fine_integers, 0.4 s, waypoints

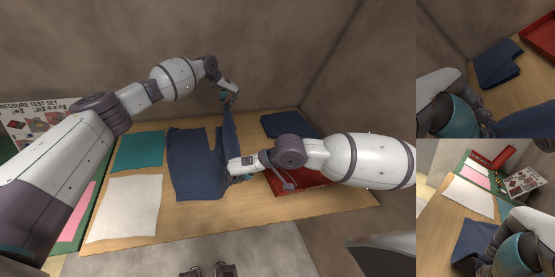R 386 -137 136, 2 11 -99, 25 96 12, 0, tips 21 46 154, 25 66 155, 9 56 79. L 796 -195 199, 0 -1 -100, -14 99 -1, 0, tips 22 -45 153, 32 -62 155, 6 -61 153. Base. Camera 157 -9 696, 64 -7 -77, -12 -99 0
38587,-13733,13573,3986,31012,1832,0,2141,4635,15369,2478,6575,15541,865,5577,7863,79618,-19455,19892,2231,-31316,167,0,2218,-4469,15341,3176,-6166,15468,634,-6127,15318,0,0,0

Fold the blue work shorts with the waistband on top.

38826,-9769,14817,2473,31318,1571,0,2508,7874,13994,3162,3273,13965,867,5487,7945,79953,-12994,21959,1641,-31320,153,0,2497,-7631,14053,2786,-4049,14458,682,-5516,14929,16,-1,0
